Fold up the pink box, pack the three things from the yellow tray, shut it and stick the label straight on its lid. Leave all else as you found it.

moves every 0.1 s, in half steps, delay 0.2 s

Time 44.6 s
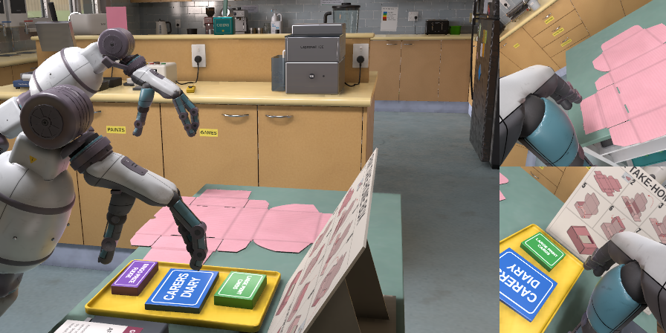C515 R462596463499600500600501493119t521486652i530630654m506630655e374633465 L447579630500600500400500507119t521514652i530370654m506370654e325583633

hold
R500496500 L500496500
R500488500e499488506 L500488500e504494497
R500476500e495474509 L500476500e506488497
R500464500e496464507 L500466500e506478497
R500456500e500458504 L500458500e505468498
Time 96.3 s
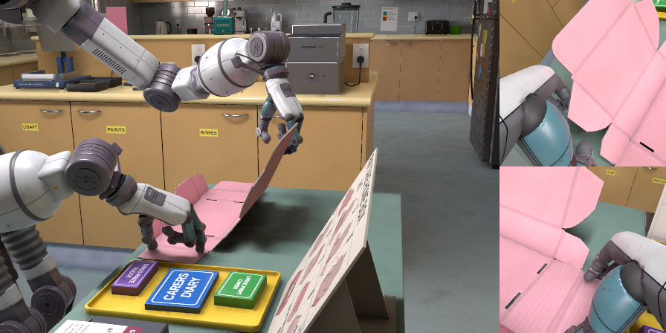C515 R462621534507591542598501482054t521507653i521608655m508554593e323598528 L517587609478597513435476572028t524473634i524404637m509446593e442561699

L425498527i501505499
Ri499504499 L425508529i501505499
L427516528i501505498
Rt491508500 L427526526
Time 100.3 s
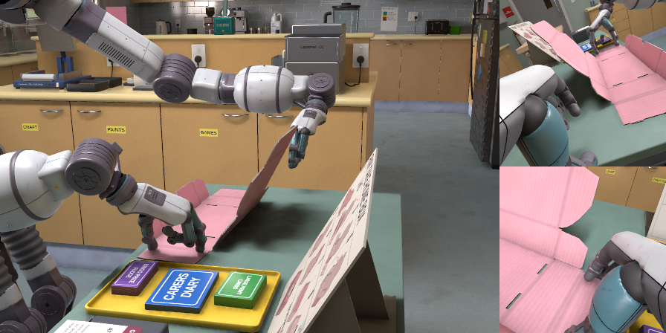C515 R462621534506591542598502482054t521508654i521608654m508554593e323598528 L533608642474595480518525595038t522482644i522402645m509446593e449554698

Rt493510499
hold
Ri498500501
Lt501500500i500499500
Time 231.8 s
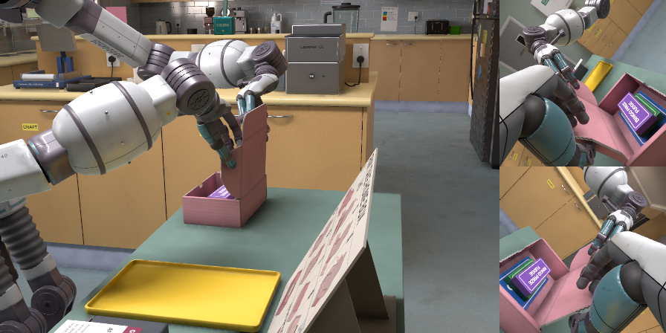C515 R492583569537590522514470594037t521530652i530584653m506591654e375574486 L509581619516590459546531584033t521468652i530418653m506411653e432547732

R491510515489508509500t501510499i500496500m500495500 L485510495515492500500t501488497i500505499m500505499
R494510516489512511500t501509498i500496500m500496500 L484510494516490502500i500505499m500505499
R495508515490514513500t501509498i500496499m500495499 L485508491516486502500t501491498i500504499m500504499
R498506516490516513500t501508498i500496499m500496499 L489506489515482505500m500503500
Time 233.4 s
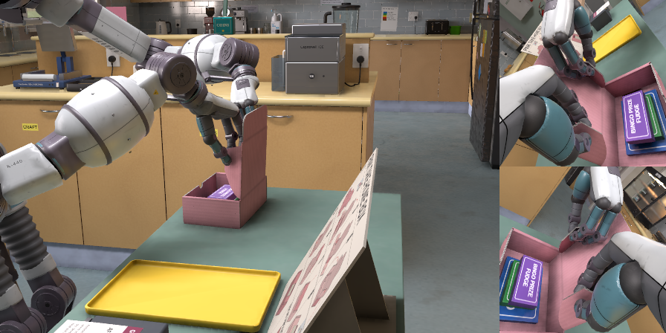C515 R490586576522597499565486574002t521549650i530569652m507572653e377582499 L504585614518598487496514599003t521452650i529431652m506428652e430543737

Rt504509497i500494498 L498502494
Li500506498
Lt504490497i500507498m500501500
R501502502501498502500t503507498i500495498 Lt503492497i500505498
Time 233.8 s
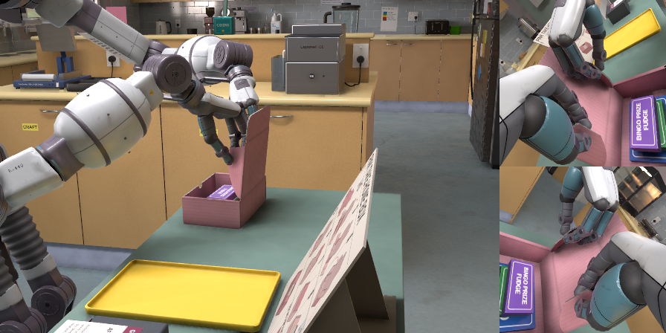C515 R491586577523597498574484565000t520549651i529569653m506570652e376585503 L504584612518597487482517597001t520451651i529431653m506430652e428544737

R500502500500490500500t501502499i500498499 L497504499501510497500t501497499i500502499
R498500501499480498500t500499500i500501500 L497502499500520496500t500501500i500499500m500499500
R498500501498476496500m500501500 L498502501500526496500i500499500m500498500
R497500499497474499500t500499500i500501500m500502500 L499502503499526498500i500499500
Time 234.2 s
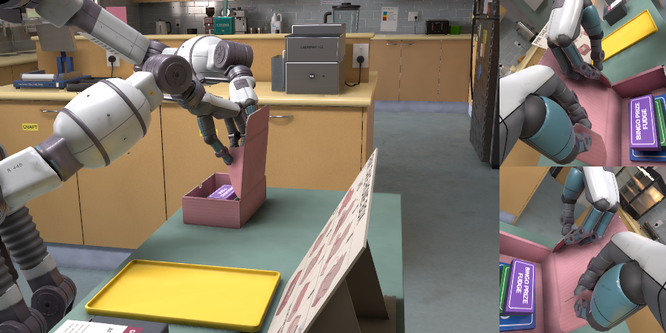C515 R491586577524597499571483568001t521548651i529569653m506570652e376585502 L504584612519597486487517598002t520452651i530430653m507430652e428544737

R497500499497474499500i500501500m500502500 L499500503499526498500t500500499i500499500m500498500
R499498498498474496500t500498500i500503500m500504500 L499500503500526496500t500502500i500497500m500496500
R497500499498474496500t500492501i500508501m500508501 L499500503500526496500t500509500i500491500m500492501
R497498497498474496500t501495501i500504501m500503501 L500500504498526496500t501506501i500496501m500496501
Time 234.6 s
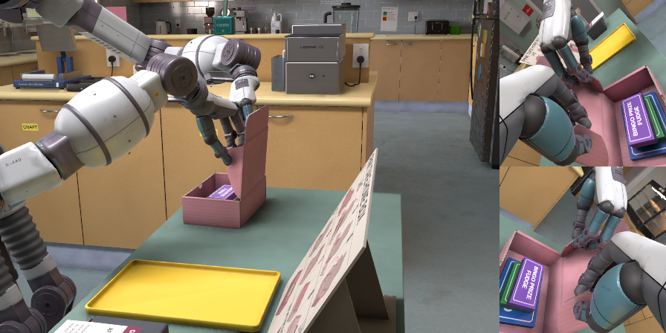C515 R490586577526597501559483579005t520546651i529570653m506572652e378580496 L503584613519597482503518598006t520454652i530429653m506429652e430543737

R497498488502474495500t501492501i500506501m500505501e499486477 L505500511496526495500t501509501i500494501m500495501
R498500479502474490500t501489501i500507501m500506501 L511500517493526494500t501511501i500493501m500493501
R496500476504474488500t501485501i501511501m500511501 L515500520491526493500t501515501i500489501m499489501
R496496476505478491500t501482500i501512500m500512501 L513496521490522496500t501517500i500488500m499488501
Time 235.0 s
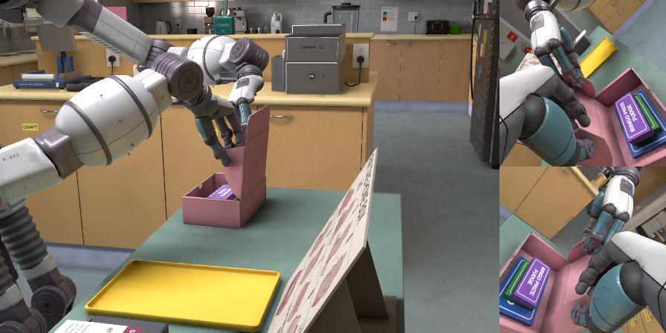C515 R490586576529595506542482589018t521539652i529576654m506577653e379576490 L503584614519595477523518596020t521462652i530423654m506422653e431543735

R493494479512498502500t500489500 L508492520492502508500t500510500i500493500
R491488484515518511500t500498500i500505500 L503488518497482519500t500501500m500496500
R491486489518528516500t499504500 L501486517499472524500t499496500i500499500
R489484489517528519500 L499484518497470525500e490484522
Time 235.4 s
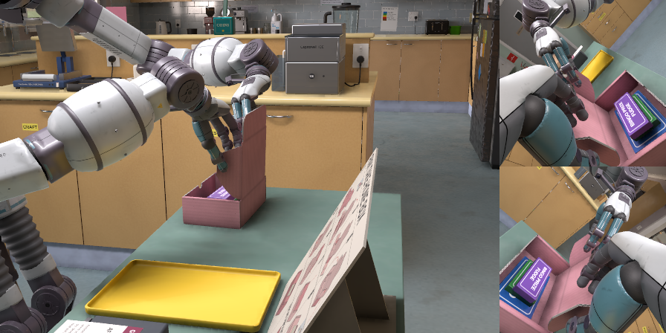C515 R489585571532594515532474591050t522520653i530590654m506591655e375574485 L506582618515594468532526591051t522480653i530410654m506409654e431544735

R488486488517528519500 L498486516497472525500e488484522
R490486487518530516500t500501500 L500486515497472525500e487486521
R490488487518530516500 L500486515497472525500e487488521
R490486487518528518500 L501486517497470525500e485486521
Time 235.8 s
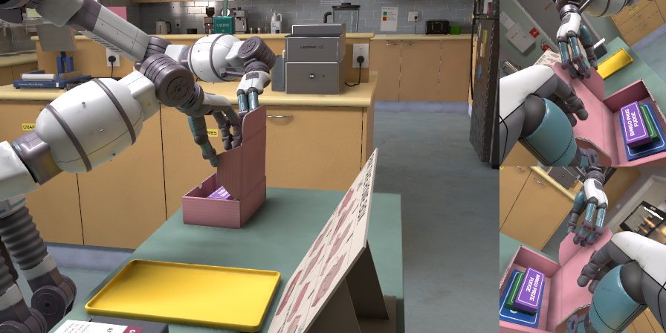C515 R486581569523595521554469578047t521524653i530591655m506591655e370576486 L505579622504595469507531595047t521476653i530409654m506409654e428541739

R490486487518528518500 L501486517497470525500e485486521
R491484489516528517500 L501486517497472523500e485484521
R488488488516528517500 L499490518497472525500
R490486487518530516500 L501484517497472525500
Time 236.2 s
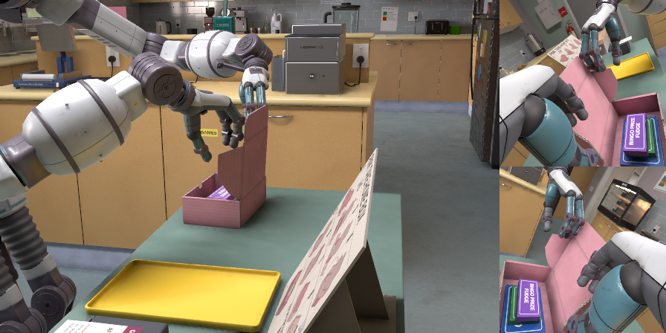C515 R484578567516594530573468560047t521525653i530591655m506591655e365579488 L505576625494594467480531593047t521476653i530409654m506409654e425538744

R490488487518530516500 L502486516497470525500
R494486485516528517500 L504488516497470523500
R505486481516526517500 L515488511497472523500
R520490476515524515500e508514525 L530490505498476520500
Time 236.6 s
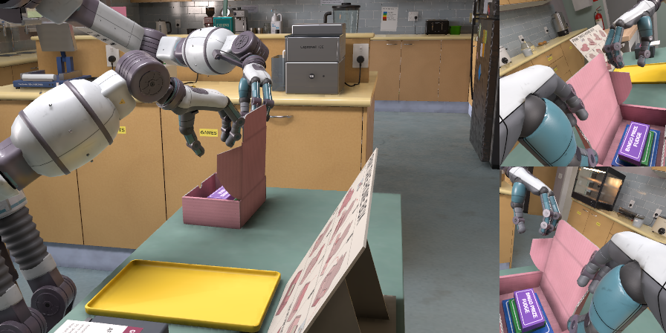C515 R481575564512591540588472538047t521525653i530591655m506591655e360582492 L505573629484591463455527585047t521476653i530409654m506408654e423535748

R545502477508516510500 L550500490499484513500
R562516483 L559516475
R556538500500502500500 L544538464
R537554517 L518554464
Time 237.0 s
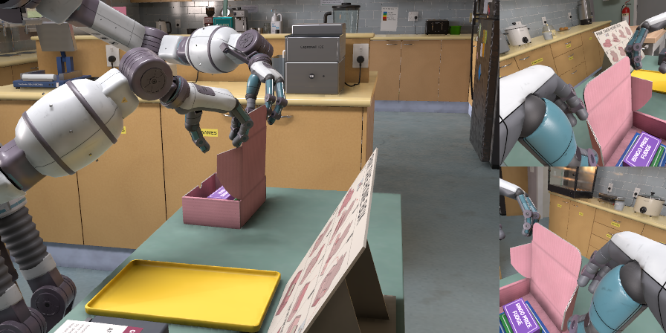C515 R486573561510588546595478523047t521525653i530591655m506591655e361585496 L510571629479588458440522577047t521476653i530409654m506408654e424534748

R514538518500500500500 L500540478
hold
hold
L499502498
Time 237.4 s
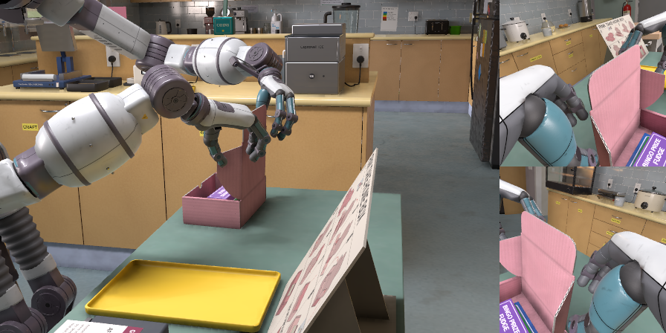C515 R495582562509588546595479523047t521525653i530591655m506591655e366586500 L516580622478588458440521577047t521476653i530409654m506408654e429540740

Le503494503
hold
hold
R500498500
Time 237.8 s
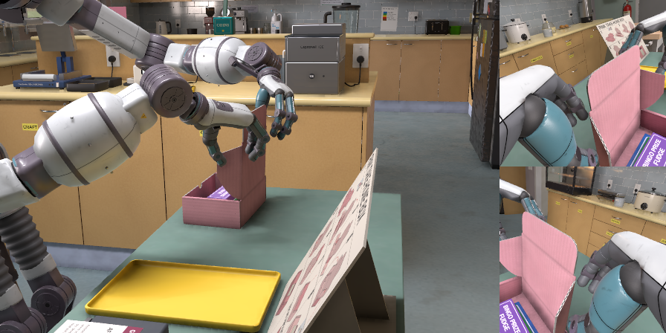C515 R494582562509588546595478523047t521525653i530591655m506591655e366586500 L516580622479588458440522577047t521476653i530409654m506408654e429539740

hold
hold
hold
R507502512 L495500489501500502500
R513502525499500503500 L491502478503498503500
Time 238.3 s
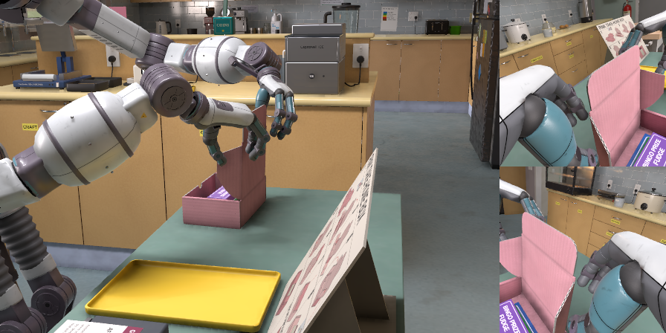C515 R494581562510588546595478523047t521525653i530591655m506591655e366586500 L516580622479588458440522577047t521476653i530409654m506408654e429539740

R513502531500498504500 L490502472
R514502529500498504500 L490500472503496501500
R514504529500500504500 L490502472503496503500
R510502528499500503500 L489502474
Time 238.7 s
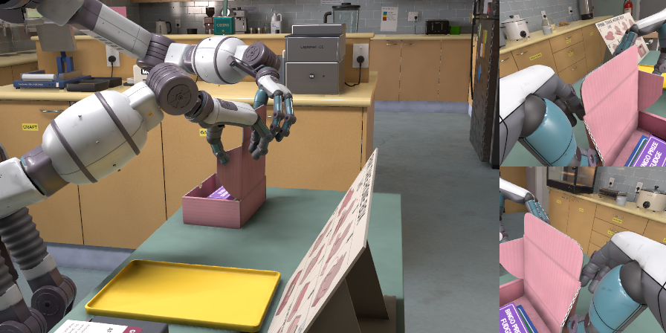C515 R496582566508589546595480523047t521524653i530591655m506591655e370586502 L514580619478589460439520577047t521476653i530409654m506408654e430539739

R496504521502498495500 L484504487495500498500t501499500
R483506511504496488500 L477504503488502492500
R474506506504496483500 L472506512485504489500t502498500
R473504507505496481500t501502501 L474504511485504489500t502498501
